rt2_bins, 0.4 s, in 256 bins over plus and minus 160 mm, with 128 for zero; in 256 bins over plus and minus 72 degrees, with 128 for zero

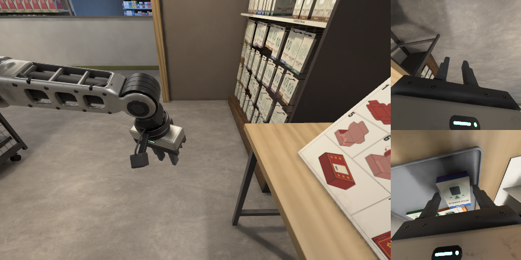R 328 -610 34, 29 10 -95, -31 95 0, 76. L 413 176 64, 26 -3 -97, 13 99 0, 30. Base. Camera 124 23 389, 78 21 -59, 26 -97 0

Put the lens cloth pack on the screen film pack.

0 143 115 155 127 125 105 22 128 128 128 128 128 128 185 128 128 128
